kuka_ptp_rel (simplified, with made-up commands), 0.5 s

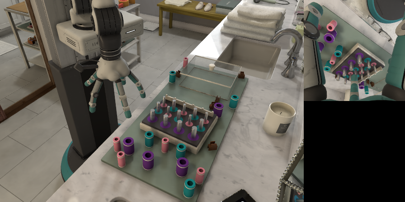R joints 23 13 128 0 39 -112, 432 -154 188, 0 0 -100, 0 100 0, 158, tips 0 -89 147, 112 -36 130, 52 72 147, -52 72 147, -112 -36 130. Torso joints 771. Base. Camera 970 -501 672, -57 54 -62, 69 73 0

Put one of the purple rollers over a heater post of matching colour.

PTP_REL {A1 -0.29, A2 5.07, A3 -3.84, A4 -0.14, A5 -0.94, A6 1.69}
GRIP(128.3)
SET_thumb({thumb_x 0.0, thumb_y 12.9, thumb_z 0.2})
SET_middle({middle_x -9.5, middle_y -14.3, middle_z 0.3})
SET_ring({ring_x 9.5, ring_y -14.3, ring_z 0.3})
